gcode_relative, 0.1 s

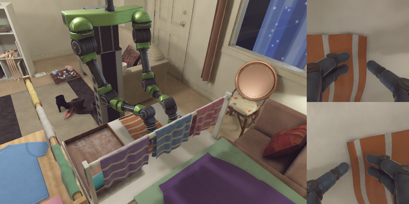R 664 -87 44, -1 0 -100, -100 9 1, 28, tips 0 -23 145, 12 22 147, -12 22 147. L 664 83 44, -1 0 -100, 100 0 -1, 28, tips 0 23 145, 12 -21 147, -12 -22 147. Base. Camera 1304 -609 1004, -63 50 -59, 60 80 5

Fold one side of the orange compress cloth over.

T1 G91 G1 X0.2 Y0.5 Z-4.2 A0.0 B0.0 C0.0 S27.8
T2 G91 G1 X0.3 Y0.5 Z-4.2 A0.0 B0.0 C0.0 S27.4
